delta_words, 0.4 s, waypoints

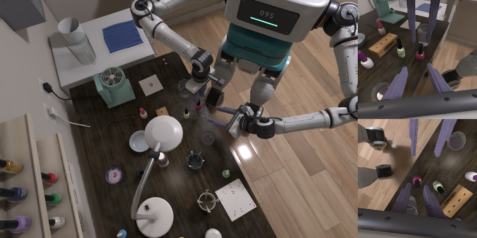R 55 890 497, 0 100 0, -67 0 -74, 34. L 126 918 423, -60 62 51, 57 -12 81, 54. Base. Camera 994, -4 91 40, 100 4 0

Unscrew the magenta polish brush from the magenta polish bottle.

R right 0 tipaway 0 L left 44 down 33 away 48 cw 12 tipleft 11 B500500500
